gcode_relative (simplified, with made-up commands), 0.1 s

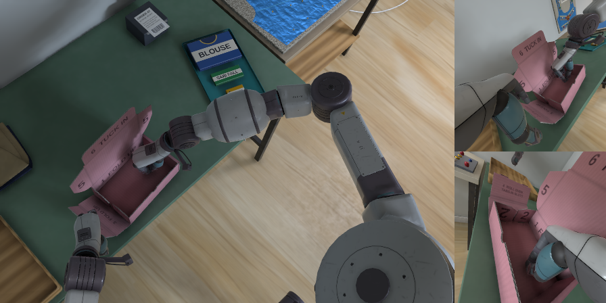R 774 -12 22, 0 1 -100, 60 80 1, 0, tips 18 51 152, 25 62 154, 9 56 79. L 677 251 172, 5 -14 -99, -91 40 -10, 46, tips 22 -12 153, 22 -101 155, 9 -55 92. Base. Camera 312 320 1509, 20 -35 -91, -71 -70 11

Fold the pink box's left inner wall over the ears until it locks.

T2 G91 G1 X-2.9 Y4.4 Z-1.7 A-0.7 B-0.1 C3.8 S44.4
T2 M100 (index) 0.0 0.9 0.0
